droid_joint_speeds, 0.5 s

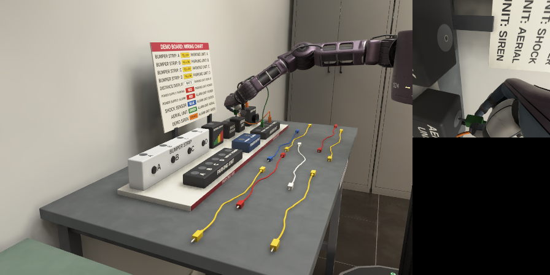R joints 91 35 -131 57 48 -76 59, 588 -456 108, -35 -70 -62, 86 -50 8, 2, tips 11 28 104, 13 49 105, 6 38 53, -8 36 47, -19 35 43. Torso joints 676. Base. Camera 813 1062 396, -6 -96 -26, -100 6 -1

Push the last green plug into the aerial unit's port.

[0.01, 0.01, 0.00, 0.01, 0.00, -0.01, -0.01, 1.00, 0.001, 0.003, -0.001, 0.001, -0.003, -0.001, 0.000, 0.000, 0.000, 0.000, 0.000, 0.000, 0.000, 0.000, 0.000, 0.000, 0.000, 0.000, 0.000]
